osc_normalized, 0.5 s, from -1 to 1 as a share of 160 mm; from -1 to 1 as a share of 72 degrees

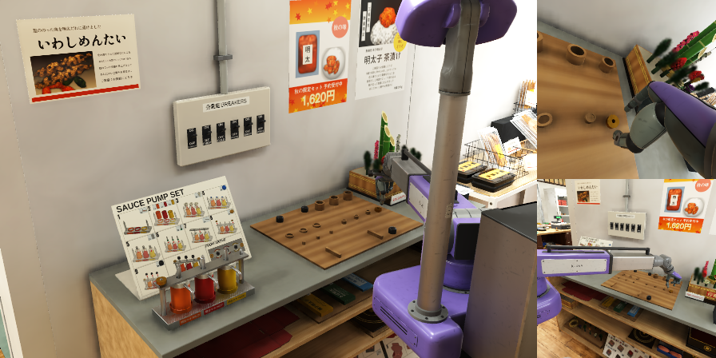R 812 -279 70, 0 0 -100, 94 -34 0, 22, tips 15 20 122, 15 76 123, 6 36 87, -8 31 78, -18 32 70. Base. Camera -859 898 925, 86 -35 -36, -38 -92 0

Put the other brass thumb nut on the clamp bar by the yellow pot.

[0.032, 0.002, -0.087, 0.000, 0.000, 0.000, 0.54, 0.000, 0.000, 0.000, 0.000, 0.000, 0.000, 0.000, 0.000, 0.000, 0.000, 0.000, 0.000, 0.000, 0.000, 0.000, 0.000, 0.000, 0.000]
